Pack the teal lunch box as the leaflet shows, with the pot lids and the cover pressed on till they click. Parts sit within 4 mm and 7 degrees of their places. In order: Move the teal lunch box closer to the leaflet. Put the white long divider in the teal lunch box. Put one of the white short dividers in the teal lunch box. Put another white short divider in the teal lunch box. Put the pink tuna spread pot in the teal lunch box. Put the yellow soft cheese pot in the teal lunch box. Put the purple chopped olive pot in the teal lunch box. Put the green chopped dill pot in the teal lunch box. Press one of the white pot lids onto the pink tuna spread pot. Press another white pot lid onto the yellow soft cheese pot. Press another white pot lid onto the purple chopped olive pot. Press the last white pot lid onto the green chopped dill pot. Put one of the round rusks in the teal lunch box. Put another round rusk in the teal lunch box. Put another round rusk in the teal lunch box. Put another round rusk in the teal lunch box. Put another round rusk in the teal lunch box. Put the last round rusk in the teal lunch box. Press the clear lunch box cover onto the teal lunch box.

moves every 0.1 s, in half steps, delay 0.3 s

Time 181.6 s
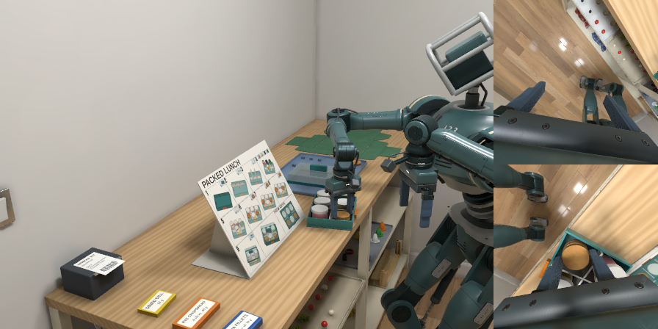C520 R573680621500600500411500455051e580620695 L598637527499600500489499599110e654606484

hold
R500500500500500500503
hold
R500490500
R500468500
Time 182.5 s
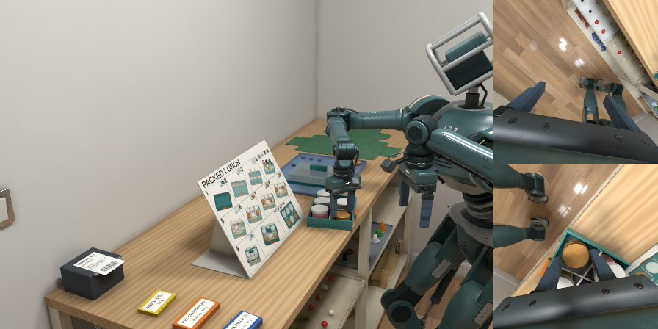C520 R573678621500600500411500455054e580619695 L598637527499600500489499599110e654606484

R511496609500510500507
R511502613502510499500
R510500612502510499500
R510500612502510499500
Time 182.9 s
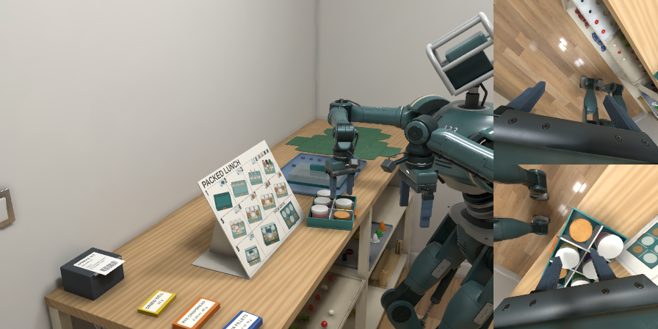C520 R574667631500600500409500458054e585614708 L598637527499600501489499599110e654606484

R511500613502510499500
R514500615502510499500
R517500611500510500500
R519500613500510500500
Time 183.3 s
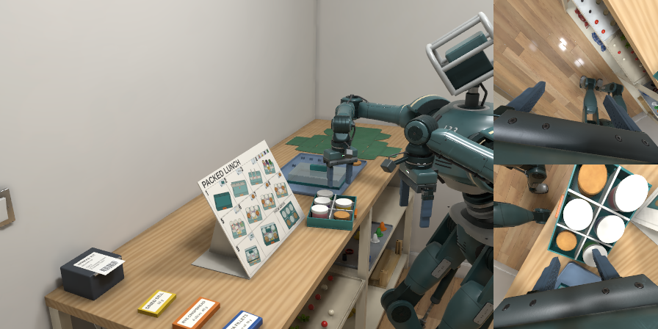C520 R576667655500600500406500465061e600615729 L598637527499600501489499599110e654606484

R523500611501510497500
R527500610501510497500
R529502609502510499500
R534500607502508499500
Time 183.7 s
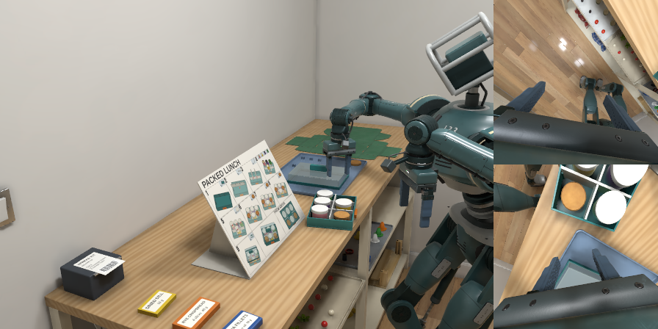C520 R580667683499600499404499472061e622615745 L598637527499600501489499599110e654606484

R539500607502510499500e606500513
R542500606502510499500e602506504 Le497504499
R544500603502510499500
R545500603500510500500
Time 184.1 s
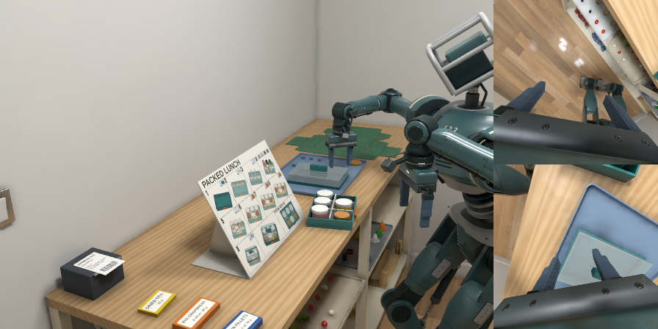C520 R586667706500600500402500479061e645615751 L598637527499600501489499599110e654606484

R550500603499510498500
R549498601501510497500
R549500601502510499500e558502484
R549500601502510499500e554504484
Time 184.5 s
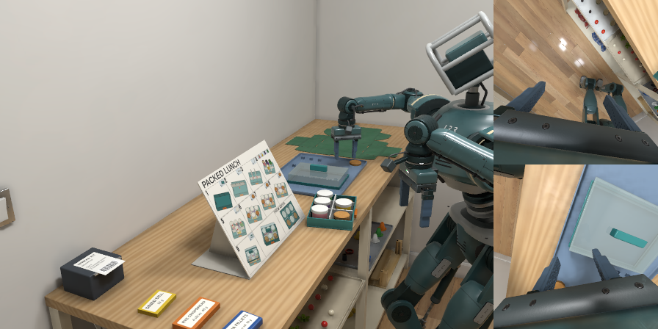C520 R595667728500600500401500487061e667615751 L598637527499600501489499599110e654607484

R546508598500510500500e537504486
R542524589500508500500e530500489
R531542565502506499500e516504492
R517552532 Le501492502
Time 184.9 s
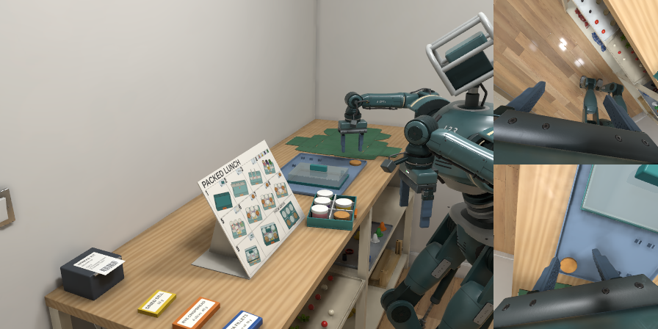C520 R606667750500600500400500494061e680616747 L598637527499600500489499599110e654607484

R503544507
R500522500
R500506500
hold
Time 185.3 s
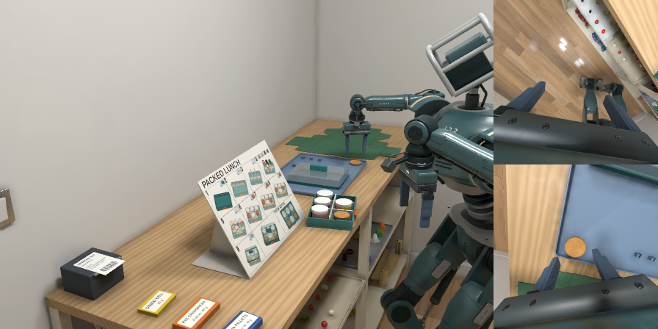C520 R612673764500600500400500498061e684616746 L598637527499600500489500599110e654607484

hold
R500518500
R500536500
R500540500e494508502 Le498500501
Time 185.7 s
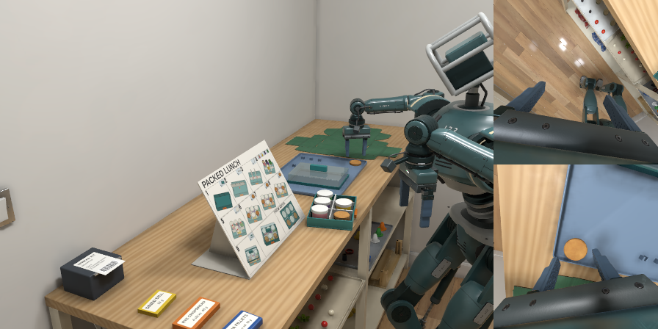C520 R612678764500600500400500498061e684616746 L598637527499600500489499599110e654606484

R500532500
R499518498
R500508500
hold
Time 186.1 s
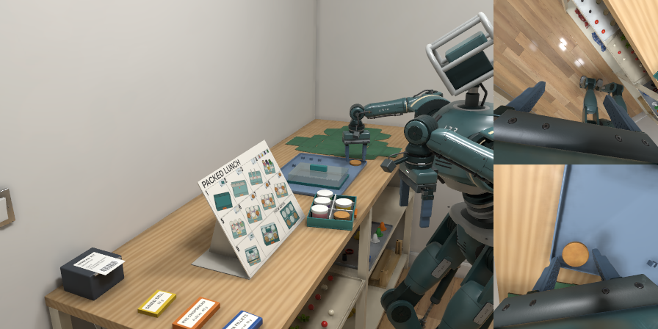C520 R612684764500600500400500499061e684616746 L598637527499600500489499599110e654606484

R500500500500500500488
hold
hold
hold
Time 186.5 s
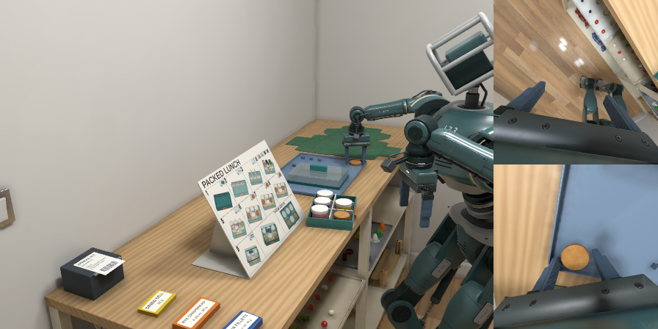C520 R612686764500600500400500499061e683617746 L598637527499600500489499599110e654606484

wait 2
R500488500
R500472500
R500440500
R496416495e502498499
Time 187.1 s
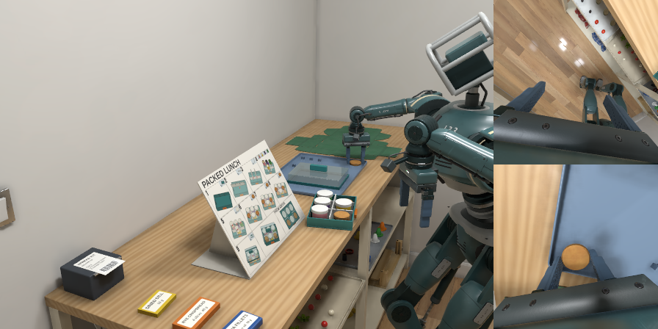C520 R612686764500600500400500499051e683617746 L598637527499600500489499599110e654606484

R483416477500496500500e489502504
R465432453500494500500
R446462431500490500500
R434488416499488498500
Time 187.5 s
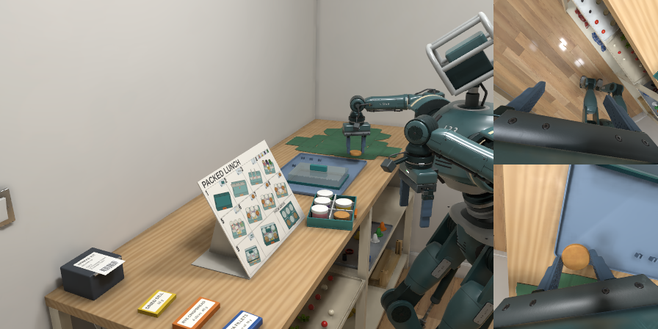C520 R612674764500600500400500499051e684616746 L598637527499600500489499599110e654606484

R430500411499488498500
R431502409498488501500
R434500405499488503500
R439500406501488502500
